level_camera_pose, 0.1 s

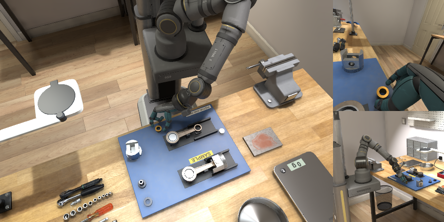R -49 730 364, -23 82 -53, -92 0 40, 22, tips 13 15 104, 13 64 106, 5 36 62. Base. Camera 766, -2 86 51, 100 3 0
R488683341477582447408500540022t500500500i500500500m500500500 B500500500

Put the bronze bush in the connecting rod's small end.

R487684340477582447408500539023
